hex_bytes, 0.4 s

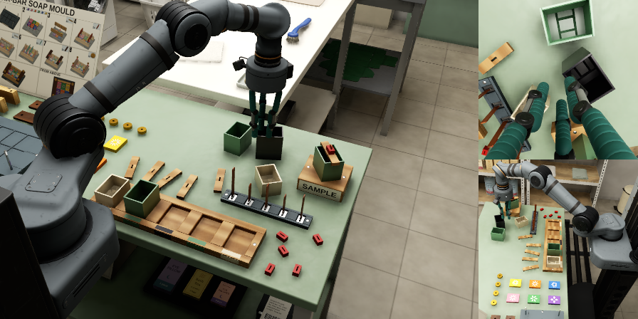R 79 736 1025, -1 100 -2, -3 2 100, 27. Base. Camera 847, 2 63 77, 100 -3 0

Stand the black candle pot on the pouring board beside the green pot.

70A86E84A8047F48CAC92800800800
